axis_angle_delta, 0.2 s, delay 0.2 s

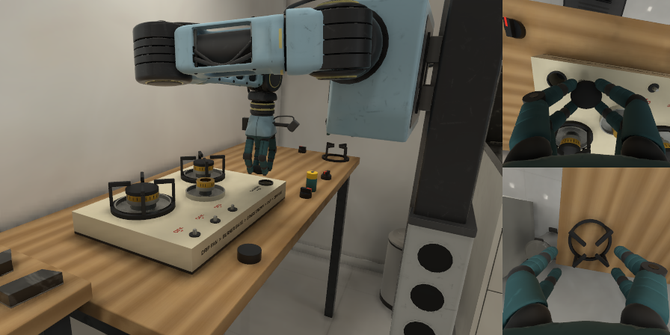R 271 -659 116, 0 0 -100, 97 25 0, 78, tips 19 -47 131, 19 47 131, -19 47 131, -19 -47 131. L 302 5 118, 0 -1 -100, -16 99 -1, 23, tips 19 19 130, 19 -20 130, -19 -20 130, -19 20 130. Base. Camera -76 765 361, 45 -85 -28, -88 -48 3

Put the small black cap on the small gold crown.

right position: 0.0 0.0 0.0; gripper: 7.9; thumb: 0.0 0.0 0.0; index: 0.0 0.0 0.1; middle: 0.0 0.1 0.0; ring: 0.0 0.0 0.0
left position: 7.5 7.4 2.2; rotation: 0.95 -0.29 0.13 0.4; gripper: 0.8; thumb: -0.1 -1.4 -0.6; index: 0.0 2.4 -1.1; middle: 0.0 2.5 -1.1; ring: 0.0 -2.6 -1.2
base: 0.0 0.0 0.0
